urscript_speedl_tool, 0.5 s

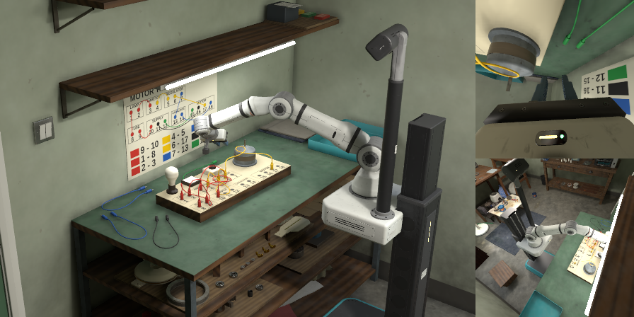R -61 1207 2923, 36 63 69, -93 17 33, 29. Base. Camera 1337, 0 40 92, 100 -1 0

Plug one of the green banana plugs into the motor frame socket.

speedl(in_tool([0.066, 0.053, 0.113, 0.17, 0.24, 0.52]), a=5)
rq_move(189)
set_base([0.000, 0.000, 0.000])
